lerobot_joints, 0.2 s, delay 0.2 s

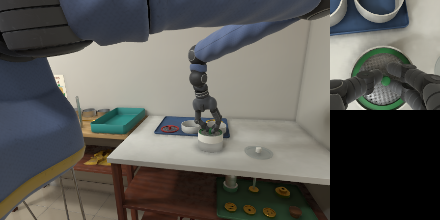R joints 100 51 -116 115 -72 -20 -119, 738 -355 100, 28 -15 -95, 0 -99 16, 7, tips 0 -15 176, 15 12 178, -15 16 178. Torso joints 711. Base. Camera -153 -566 461, 86 44 -28, 44 -90 -4
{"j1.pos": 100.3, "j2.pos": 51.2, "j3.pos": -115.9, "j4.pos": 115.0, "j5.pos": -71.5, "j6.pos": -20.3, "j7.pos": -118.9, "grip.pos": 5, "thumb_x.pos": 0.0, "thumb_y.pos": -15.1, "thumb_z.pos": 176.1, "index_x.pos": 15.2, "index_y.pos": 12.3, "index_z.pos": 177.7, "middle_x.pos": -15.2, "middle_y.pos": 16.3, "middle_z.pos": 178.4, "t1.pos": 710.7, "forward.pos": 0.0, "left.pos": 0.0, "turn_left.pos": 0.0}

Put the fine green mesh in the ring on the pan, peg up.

{"j1.pos": 98.5, "j2.pos": 51.0, "j3.pos": -116.1, "j4.pos": 114.3, "j5.pos": -70.1, "j6.pos": -21.8, "j7.pos": -119.5, "grip.pos": 0, "thumb_x.pos": 0.0, "thumb_y.pos": -12.6, "thumb_z.pos": 175.3, "index_x.pos": 15.2, "index_y.pos": 12.1, "index_z.pos": 177.7, "middle_x.pos": -15.2, "middle_y.pos": 12.5, "middle_z.pos": 177.3, "t1.pos": 710.7, "forward.pos": 0.0, "left.pos": 0.0, "turn_left.pos": 0.0}
